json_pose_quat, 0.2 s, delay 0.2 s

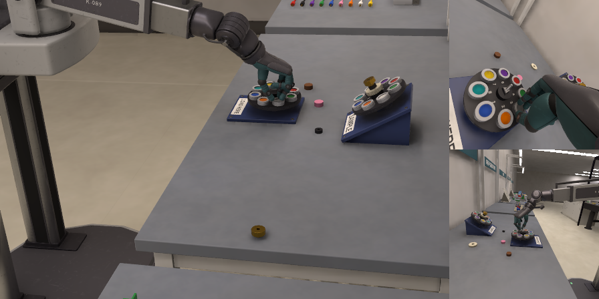R 682 -34 67, 0 0 -100, 87 50 0, 10, tips 15 35 122, 23 60 122, 6 60 122, -9 32 78, -18 32 71. Base. Camera 969 -1817 831, -21 87 -45, 98 20 -7
{"arm": {"position": [0.682, -0.034, 0.067], "rotation": [0.001, 0.502, 0.865, 0.001], "gripper": 0.010, "thumb": [0.015, 0.035, 0.122], "index": [0.023, 0.060, 0.122], "middle": [0.006, 0.060, 0.122], "ring": [-0.009, 0.032, 0.078], "little": [-0.018, 0.032, 0.071]}, "base": [0.000, 0.000, 0.000]}

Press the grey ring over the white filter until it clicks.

{"arm": {"position": [0.681, -0.034, 0.061], "rotation": [0.000, 0.502, 0.865, -0.001], "gripper": 0.011, "thumb": [0.015, 0.034, 0.122], "index": [0.024, 0.060, 0.122], "middle": [0.006, 0.061, 0.123], "ring": [-0.009, 0.031, 0.077]}}
